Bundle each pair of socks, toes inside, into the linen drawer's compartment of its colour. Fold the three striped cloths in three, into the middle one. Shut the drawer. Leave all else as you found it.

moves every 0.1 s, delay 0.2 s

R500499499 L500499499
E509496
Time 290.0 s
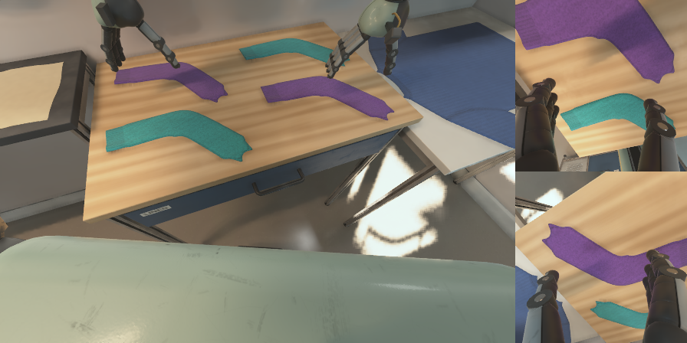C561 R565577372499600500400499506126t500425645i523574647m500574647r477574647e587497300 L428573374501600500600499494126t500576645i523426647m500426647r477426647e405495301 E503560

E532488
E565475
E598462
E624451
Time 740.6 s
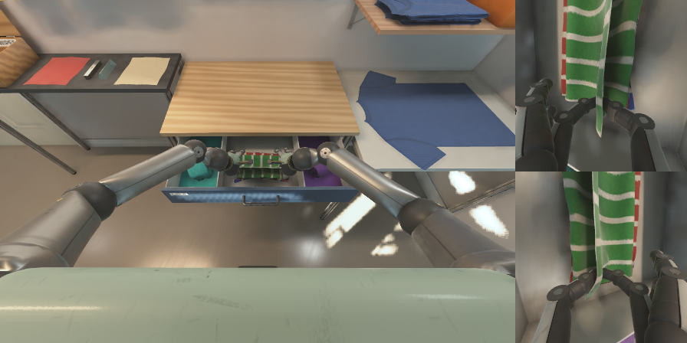C558 R525682372479588542500457590000t500493642i523578645m500505644r477587641e596610288 L477682373521588542500543410000t500506641i523422645m500494645r477422645e403604295 E500557

L500500497499500500500
hold
hold
hold
hold
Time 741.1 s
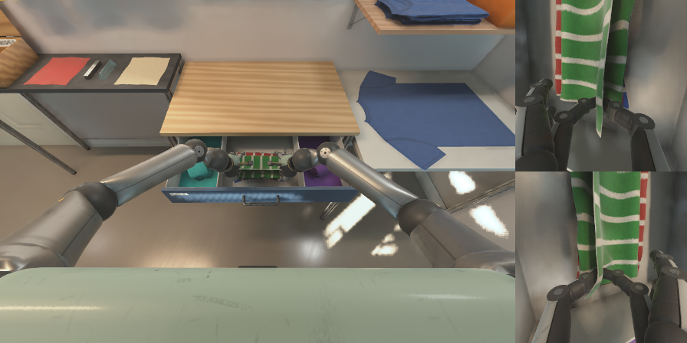C558 R525683370479589540500459591000t500493642i523578645m500505644r477587641e596611287 L477683371521589540500541409000t500506641i523422645m500494645r477422645e403604295 E500557

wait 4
Lt500478487
Rt500518490i500505498m500471481r500504497 Lt500482491i500495497m500531479r500496498
Rt500506498i500513493m500488494 Lt500495498i500486492m500514492r500485492
Rt500495502i500521487m500504501r500510492 Lt500506503i500481488m500496501r500477486
Rt500493503m500508503r500511492 Lt500508503i500483489m500493501r500483489
Rt500492503i500512491m500508502 Lt500509503i500488492m500493501r500488491
Ri500507494 Li500493494
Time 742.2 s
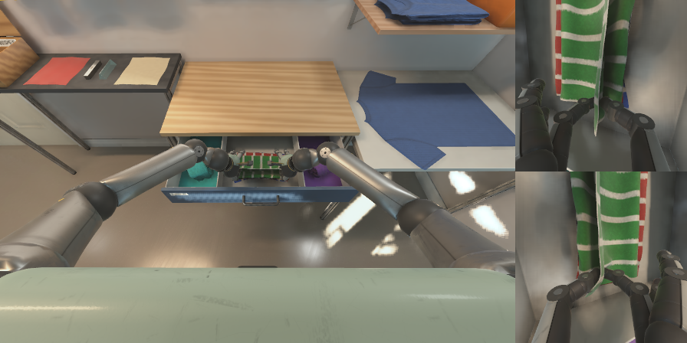C558 R525683370479589540500459591000t500491643i523593637m500508645r477590639e596611287 L477683371521589540500541409000t500509643i523408637m500492646r477405635e403604295 E500557

R500498500t500497501m500502501r500504496 Lt500503501i500496496m500498501
Rt500499500r500504496 Lm500499500
Rt500496500m500503500 Lt500504500m500496500
Rm500504500r500506495 L500499500t500504500i500499500
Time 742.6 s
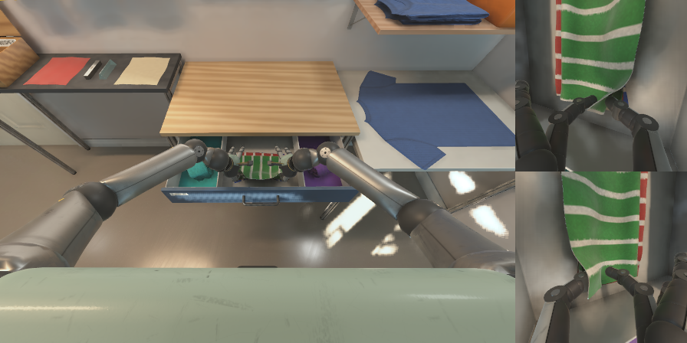C558 R525682370479589540500459591012t500485645i523602629m500514647r477597634e596611288 L477683371521589540500541409012t500515645i523399630m500486647r477398629e403604295 E500557

hold
Rm500502500
hold
hold
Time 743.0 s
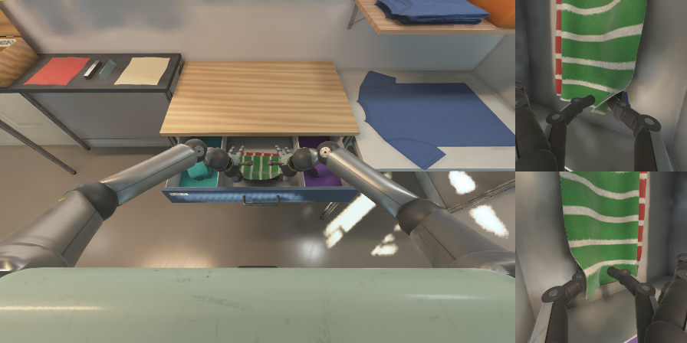C558 R525682370479589540500459591018t500481645i523602629m500517647r477601631e596611288 L477683372521589540500541409018t500519645i523397629m500483647r477397629e403604295 E500557

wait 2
Rt500497500m500503500 L500498499t500504500m500496500
R500498500t500500499m500500499 L500498500499500500500t500501500m500499500
R500498500499500500500t500497500m500503500 L500498500t500503500m500497500
R500498500t500500499m500500499 L500498500t500501500m500499500
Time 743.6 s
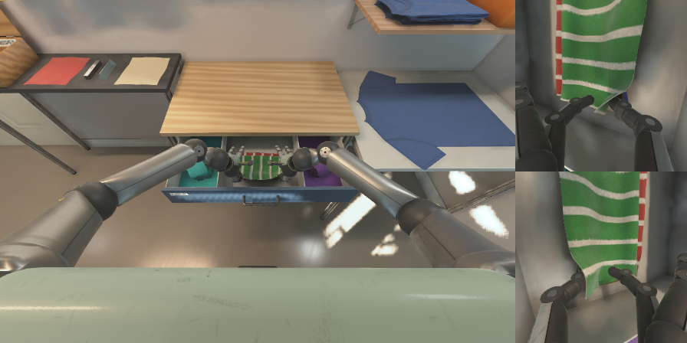C558 R525682371479589540500459591021t500480645i523602629m500519647r477603629e596611288 L477683372521590539500540408023t500521645i523398629m500480647r477397629e403604295 E500557

R500498500t500496500m500504500 L500498500t500504500m500496500
R500497500t500499500m500501500 L500497500t500501500m500500499
R500497500499500500500t500496500m500504500 L500497500499500500500t500503500m500497500
Rt500493500m500506500 Lt500506500m500494500
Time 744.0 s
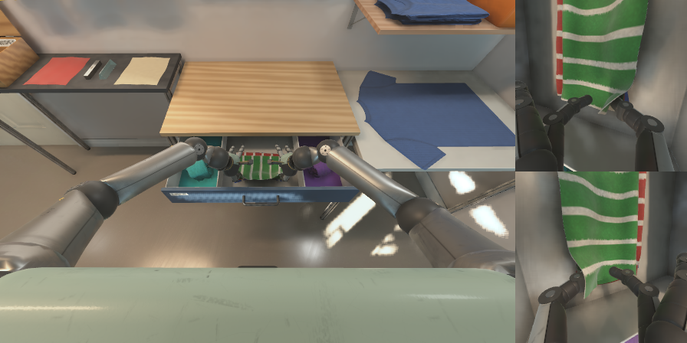C558 R526682371479590539500460592025t500478645i523602629m500521646r477603629e595610288 L477682372521590539500540408027t500523645i523398629m500478647r477397629e404604296 E500557

R500494498t500490500m500509500 L500494499499500500500t500509499m500491500
R500489497499500500500 L500489497499500500500t500507500
R500486497498500500500m500505500 L500486495499500500500
R500486496 L500486495498500500500
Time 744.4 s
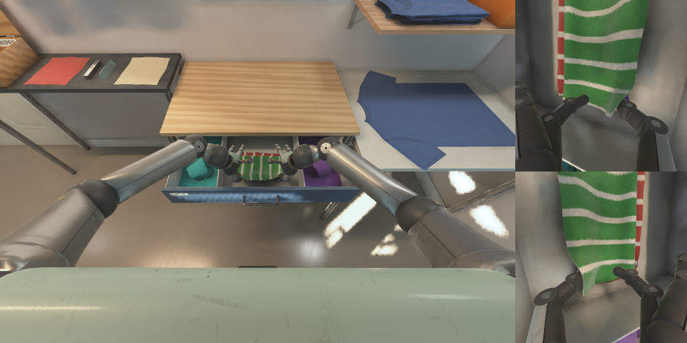C558 R525679370479590538500461592040t500470645i523602629m500528647r477603629e595610289 L477680372521590538500538408041t500530645i523398629m500471647r477397629e404603296 E500557

R500485496499500500500 L499486496
R500485497498500500500 L500485496499500500500
R500482498499500499500 L500481496
R500477499501500499500 L500477498501500500500
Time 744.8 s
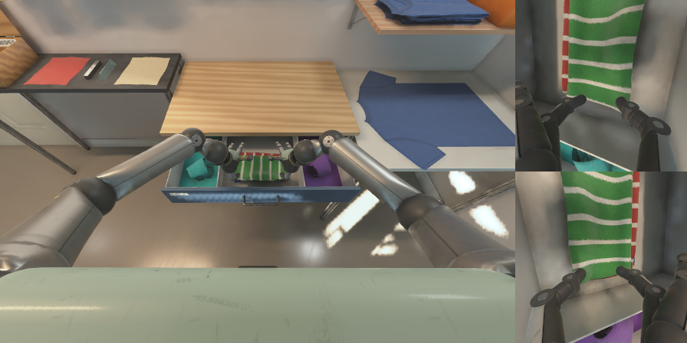C558 R526673369479591535500464593045t500468645i523602629m500530647r477603629e595609290 L477674370521591536500537407044t500531645i523398629m500470646r477397629e403602297 E500557

R500474499502500500500 L500475499502500500500
R500475500503500500500 L500475498502500500500
R500475500 L500475498502500500500e497491506
R500475500502500500500 L500475499502500500500e497490506
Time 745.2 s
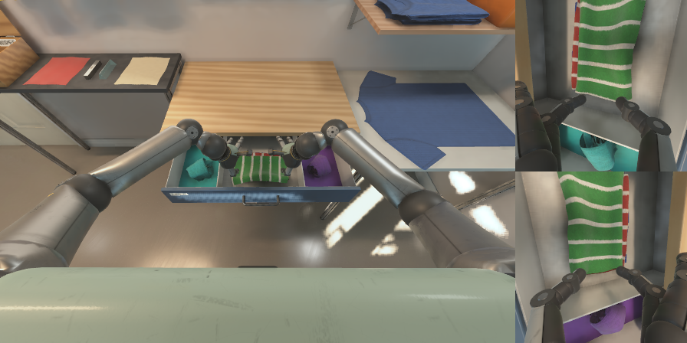C558 R526663369479590538500461592045t500468645i523602629m500531647r477603629e596607292 L477664369521590538500539408044t500531645i523398629m500470646r477397629e401599298 E500557

R500483500 L500483499
R500493499
L501498499
hold
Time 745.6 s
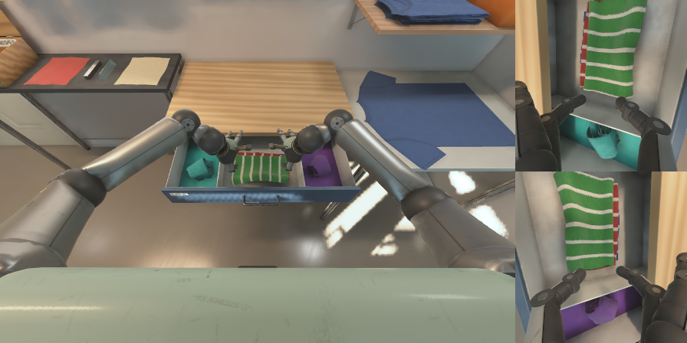C558 R526656369479589540500459591045t500468645i523602629m500531647r477603629e596605294 L477657369521589539500540408044t500531645i523398629m500470646r477397629e400597299 E500557

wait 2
Rt500499501i500499501m500501501r500499501
Rt500490503i500494505m500510502r500494505
Rt500475504i500484512m500520503r500486511
Rt500464501i500476515m500534501r500477515
Rt500467498i500477513m500534498r500477513
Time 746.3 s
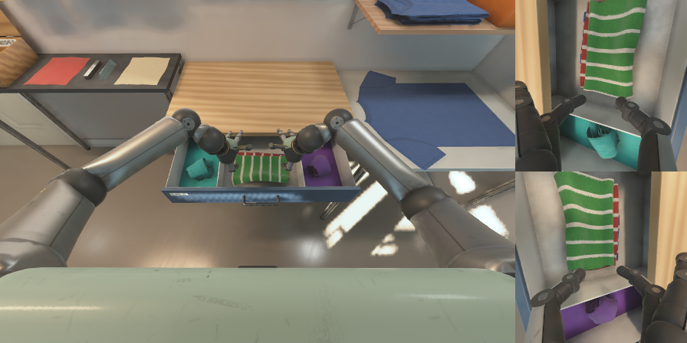C558 R525657369479589540500460591055t500463647i523599632m500536648r477600632e596605294 L477657369521590539500540408044t500531645i523398629m500470646r477397629e400596299 E500557

hold
Rt500487496m500512497
hold
hold
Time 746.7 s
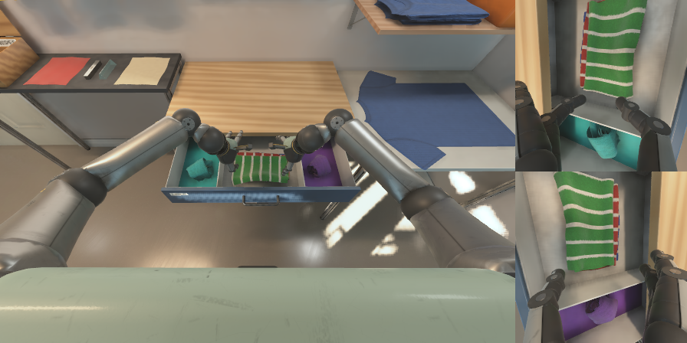C558 R525657369479589540500460591124t500429647i523576646m500571648r477576646e596605294 L477657369521590539500540408044t500531645i523398629m500470646r477397629e400596299 E500557

R500498498501500500500t500498499m500500499r500499500 L499498499501500500500
R501496496t500500499i500498500m500498500r500498500 L499497499
R501493492502500500500t500503501i500498501m500499501e507496499 L499496498501500500500
R501491489503500500500t500508503i500496502m500496502r500496502e511494498 L498494498502500500500
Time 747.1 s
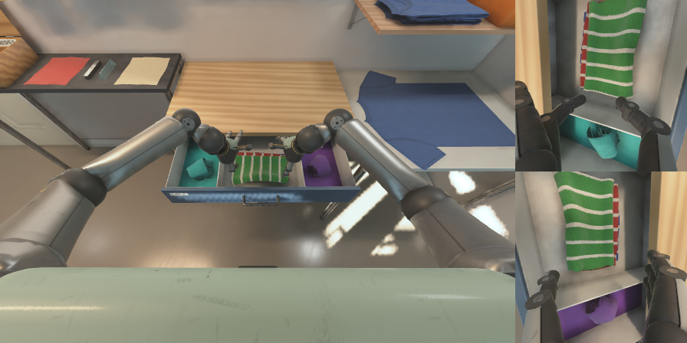C558 R525656369479589540500459591126t500425645i523574646m500573646r477574647e597605293 L477657369521589540500541409044t500531645i523398629m500470646r477397629e400596299 E500557

R501490486504500500500t500502500i500497500m500497500r500498500e512496496 L497492497502500500500
R502489483504500500500t500503501i500498500m500499500r500498500e513495494 L497491497503500500500
R502488480505500500500t500512503i500494502m500495502r500494502e514496492 L496490497503500500500
R502489479505500500500t500500499i500500499m500500499r500500499 L496489496503500500500
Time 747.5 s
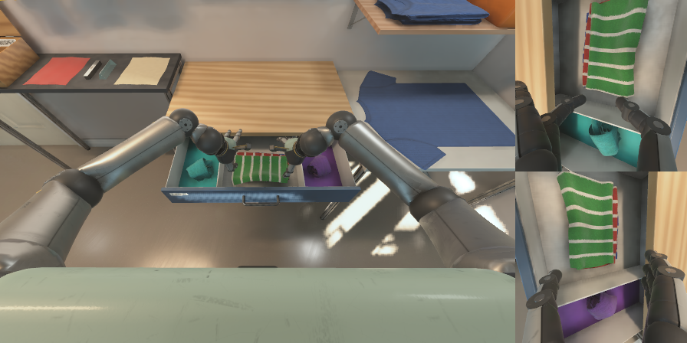C558 R526652364479587544500455589122t500430646i523570648m500570648r477570648e602602291 L476654369521588542500543410044t500531645i523398629m500470646r477397629e397596298 E500557

R502491479505500500500t500500498i500498499m500498499r500498499 L496489496503500500500
R503491480505500500500t500498497i500498498m500498498r500498498 L495490497504500500500
R502493479505500500500t500501498 L495490497504500500500
R502495479506500500500t500503499i500496499m500495499r500496499 L495490496503500500500
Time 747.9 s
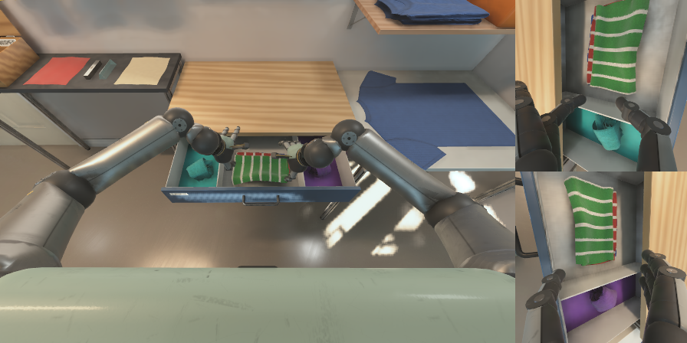C558 R527648356479583551500448585117t500433646i523567647m500568647r477567647e608602286 L474650368521586547500548412044t500531645i523398629m500470646r477397629e394595297 E500557

R502496480506500500500t500503500i500495500m500495500r500495500 L495489496503500500500
R503497480505500500500t500504500i500495500m500494500r500495500 L495489497503500500500
R502499479505500500500t500507500i500495500m500495500r500494500 L494490497504500500500
R502501479505500500500t500509500i500495500m500495500r500494500 L494490497504500500500
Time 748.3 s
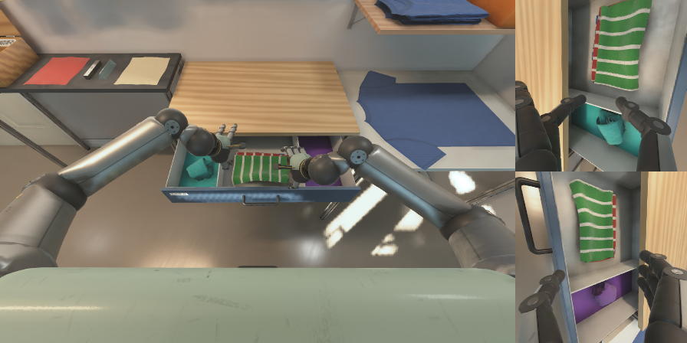C558 R528646348479579558500441581109t500436645i523562646m500562646r477562646e614603279 L472645367521584551500552415044t500531645i523398629m500470646r477397629e391594295 E500557

R501503478505501499500t500509500i500495500m500495500r500494500 L494490496503500500500
R501505477505501499500t500508500i500495500m500494500r500494500 L494491497503500500500
R501506480504501499500t500507500i500494500m500494500r500494500 L495493497503500500500
R502504486503501499500i500494500m500494500r500494500 L497494498502500500500
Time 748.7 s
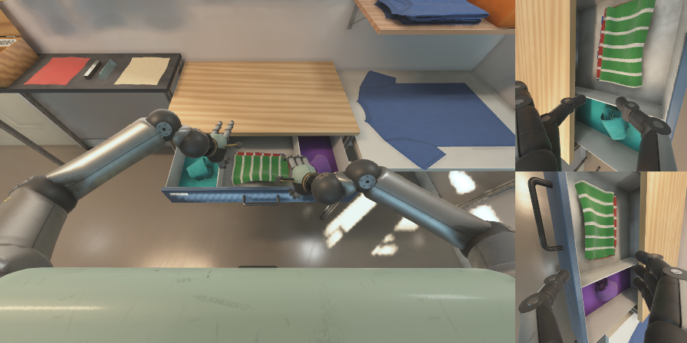C558 R529647339481575564500435576094t500444645i523556646m500556646r477556646e620602268 L469641366521581555500556417044t500531645i523398629m500470646r477397629e387593292 E500557

R500504488503500500500t500499500i500495500m500495500 L497495498
R501504489503500500500t500501500i500495500m500495500r500496500 L497495498502500500500
R501504489503501500500i500495500m500495500r500496500 L497495498
R502506489503501500500t500503499 L496495498502500501500
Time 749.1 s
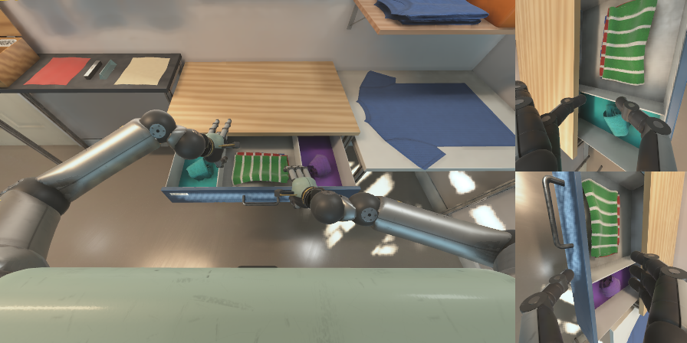C558 R529650332482573566499432574084t500448645i523550646m500550646r477549646e625597267 L468639365521579557500559419044t500531645i523398629m500470646r477397629e385592291 E500557

R502506490503501500500t500504499 L496495498
R503508489504501499500t500504500i500496500m500497500r500496500e486516503 L496495497502500500500
R503511487504501499500t500504500m500497500e481522499 L495493497503499500500
R503514487505502498500t500504500i500495500m500495500r500495500e482524496 L493491496503499500500
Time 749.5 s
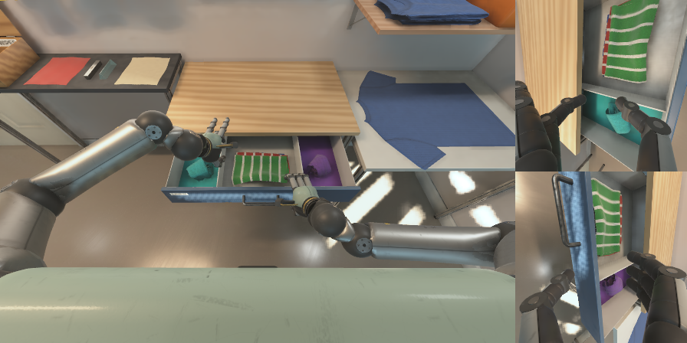C558 R530653328483570569500430571077t500451645i523546646m500546646r477546646e622599270 L466637365520578559500561421044t500531645i523398629m500470646r477397629e384591290 E500557

R502515491505502498500t500504500i500496500m500495500r500495500e484522493 L493491497503500500500
R502514495505502499500t500505500i500495500m500495500r500495500e490516490 L493491497503500500500
R502515498t500505500i500495500m500495500r500495500e495509492 L493492496503500501500
R501516499502501500500t500505500i500495500m500495500r500495500e498504496 L492492496503500501500
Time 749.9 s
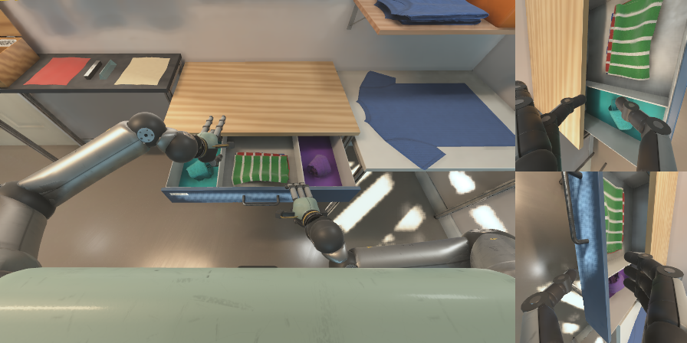C558 R531659324485566574500425566068t500455645i523541646m500541646r477541646e616608267 L463634364520575563500564423044t500531645i523398629m500470646r477397629e380590287 E500557

R500518499502500500500t500505500i500495500m500495500r500495500 L492492497503499500500
R500520499t500505500i500495500m500495500r500495500 L492491497503499500500
R501520499502500500500t500505500i500495500m500495500r500495500 L492492497503500500500
R501519500t500506500i500495500m500495500r500495500 L492492497504500500500
